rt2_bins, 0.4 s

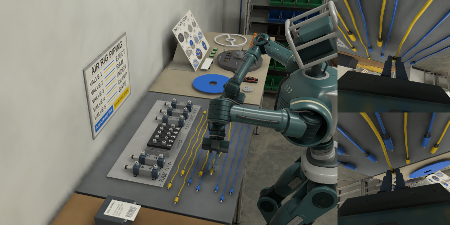R 374 -345 48, 0 -67 -74, 99 -10 8, 12. L 380 218 47, -1 67 -74, -100 -8 -6, 12. Base. Camera 146 1530 1129, 26 -81 -52, -96 -29 -2

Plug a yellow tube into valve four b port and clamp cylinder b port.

0 142 139 170 175 105 101 255 143 117 168 81 106 156 255 128 128 128
